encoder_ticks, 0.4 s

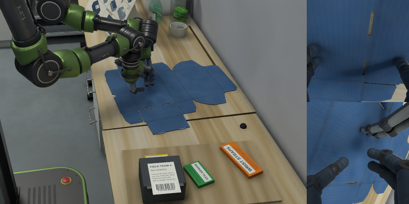R joints -32 5 85 0 -92 -9, 490 51 64, 46 41 -79, 59 52 62, 29, tips 0 -23 145, 12 23 147, -12 23 147. L joints -13 11 70 -38 -93 -68, 516 190 17, 6 -1 -100, -11 99 -1, 120, tips 0 69 145, 12 -69 146, -12 -68 146. Torso joints 700. Base. Camera 222 -1193 922, 19 78 -60, 98 -21 3
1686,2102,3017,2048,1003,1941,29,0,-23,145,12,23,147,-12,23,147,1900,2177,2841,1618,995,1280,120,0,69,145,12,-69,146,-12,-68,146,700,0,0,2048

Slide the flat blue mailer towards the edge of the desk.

1709,2113,3005,2033,1000,1875,29,0,-24,145,12,23,146,-12,23,146,1890,2168,2860,1598,977,1275,104,0,62,148,12,-50,150,-12,-69,146,699,0,0,2048
